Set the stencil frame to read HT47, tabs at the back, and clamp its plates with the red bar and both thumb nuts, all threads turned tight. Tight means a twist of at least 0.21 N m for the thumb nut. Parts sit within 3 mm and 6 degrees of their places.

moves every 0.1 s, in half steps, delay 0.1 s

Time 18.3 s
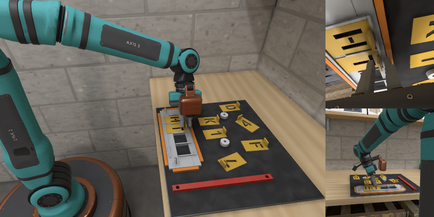C537 R519621382503593463600501509018

R498496502
R498490502
R500482502
R506466501500492500500
R516452501500482500500
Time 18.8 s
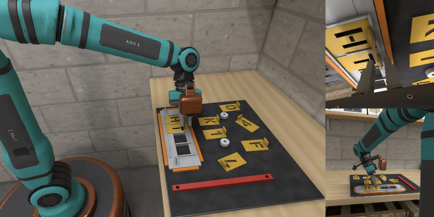C537 R519618383503593463600501509018

R534446505500464498500
R553452509500446498500
R573468513500426500500
R587482516500412500503
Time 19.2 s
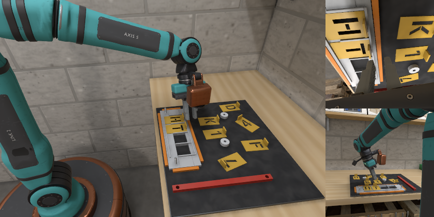C537 R527611383513593465594501535018

R591492519500402500500
R594496520501400498500
R594498521500400497500
R592498520500400497500
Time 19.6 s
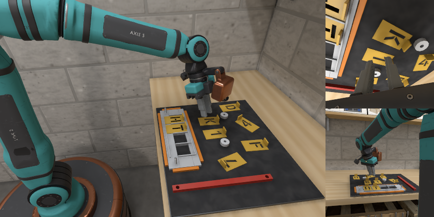C537 R542610386528593477561501579021

R591498523500400497500
R591498522503398498500
R590498523503398497500
R589498522501400498500
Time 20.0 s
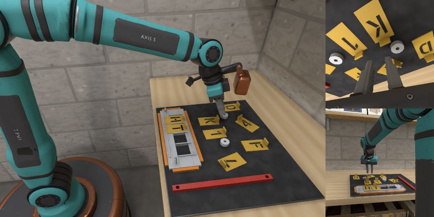C537 R557610390536593496508501600021

R582498521502404498500
R577498521502412498500
R562504516502426498500
R546512513503444499500
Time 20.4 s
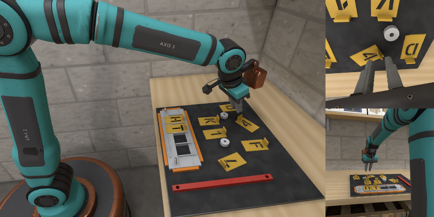C537 R571610393534593515458500591021

R525518507501466498500
R512518502
R502512501500494500500
hold
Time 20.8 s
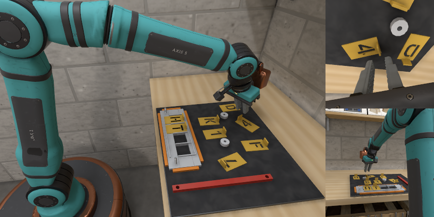C537 R574613394531593520445500583021

R499502502
hold
hold
R499514502
R498528503501498498500
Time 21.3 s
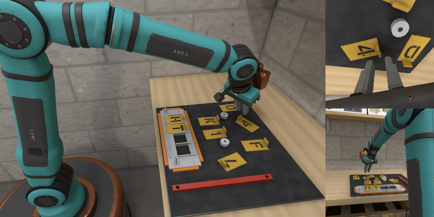C537 R574614394531593520445500583021

R498542503
R499544502
R499534502500500500500
R497522501
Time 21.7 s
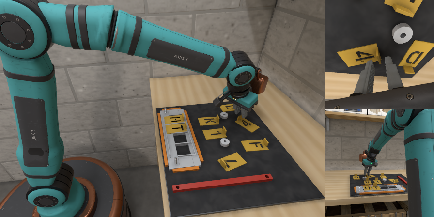C537 R574620395531593521444500583021

R497508501
hold
hold
hold
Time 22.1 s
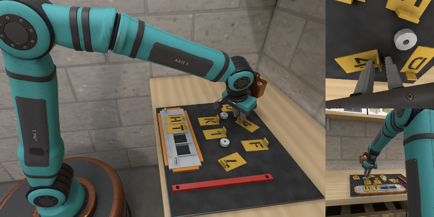C537 R574622395531593521444500583021

R500498500500500500479
hold
hold
hold
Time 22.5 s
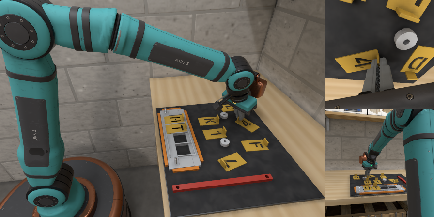C537 R574622395531593521444500583003

R497494501
R497486501
R496470499500504500500
R491450496500508500500
R479438491500522500500
R463436481500542500500
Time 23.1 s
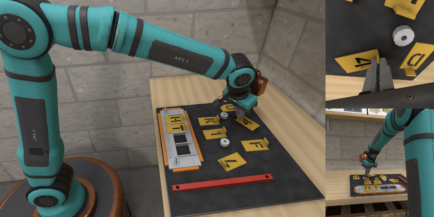C537 R574618394531593520446500584003

R444448473500564500500
R427466463498584499500
R416482457498596499500
R411492455498602499500
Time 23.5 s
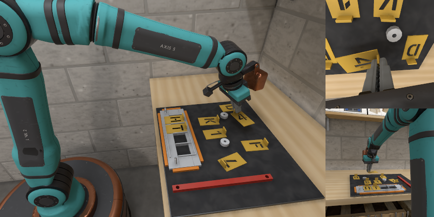C537 R565610390536593508480499598003

R407496454498604500500
R405496454498606500500
R403498453498606500500
R401498454498606501500
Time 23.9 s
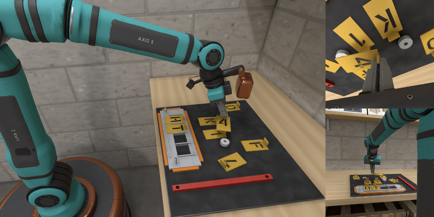C537 R552609383536593489531499595003

R401500456498606501500
R398500457498606501500
R403502460499602501500
R407508464499594502500
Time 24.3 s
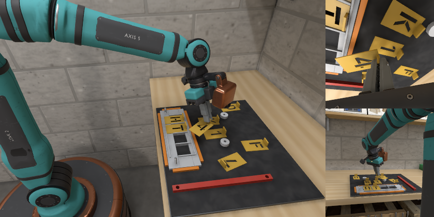C537 R534610375521593469584499555003

R422520471499578502500
R443536480499558504500
R464544488499536504500
R483540495500518502500
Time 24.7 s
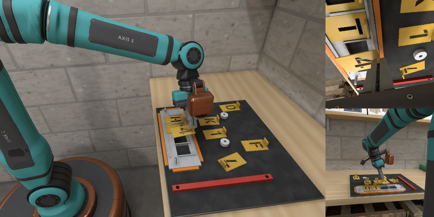C537 R522613370507593463599499515003

R492528499
R496514500500502500500
hold
hold
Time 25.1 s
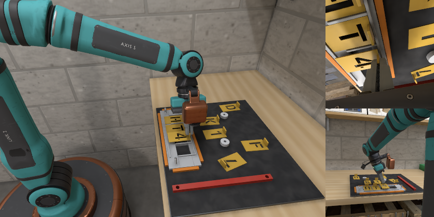C537 R521618369504593463600500510003

hold
R498502502500500502500
R498506502
R498510502
R498510502
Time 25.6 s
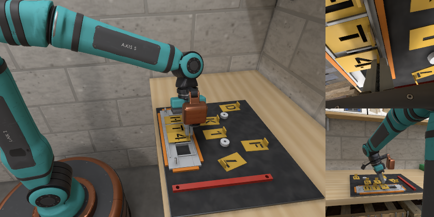C537 R520619369503593463600501510003

R498508500
hold
hold
hold
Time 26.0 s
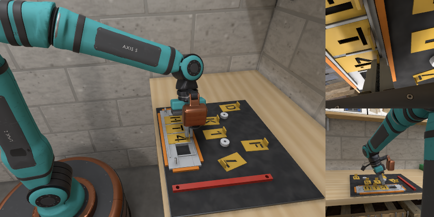C537 R520620369503593463600501510003

R500498502500500500515
hold
hold
hold
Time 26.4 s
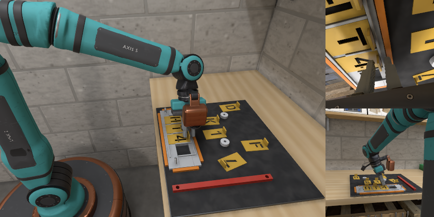C537 R521620369503593463600501510018

hold
R498492500
R498484500
R505466492500498500500
R514452481500494500500
R530448461502488500500
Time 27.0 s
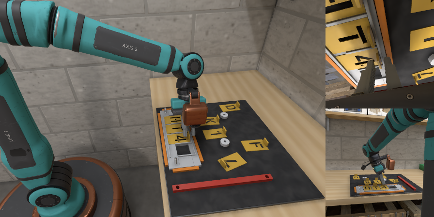C537 R521617369503593463599501510018

R545454440502482500503
R562468419502476500500
R575482406502472500500
R578490401502472498500
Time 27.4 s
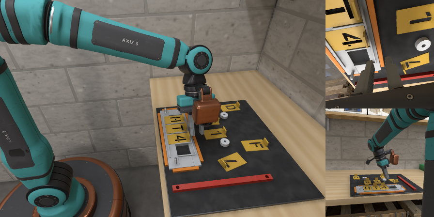C537 R529611359506593465598501520021

R575498404502472499500
R561504421501476498500
R546512441501482498500
R527518465
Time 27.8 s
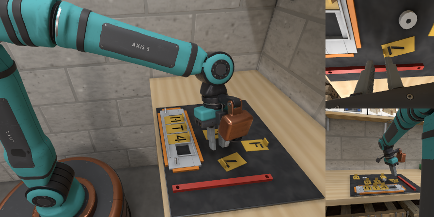C537 R541611344511594468594501535021

R513520484
R504514495500498500500
hold
hold
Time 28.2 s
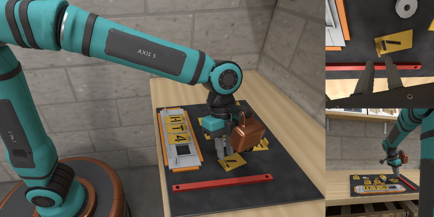C537 R543614341513594469593500538021

hold
R497512501498500499500
R497528503
R497542503
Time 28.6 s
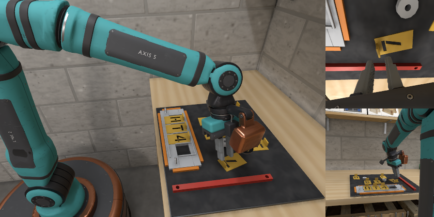C537 R543615340513594468592500538021

R498544504499498497500
R499534502
R499522502
R497510501500500500500
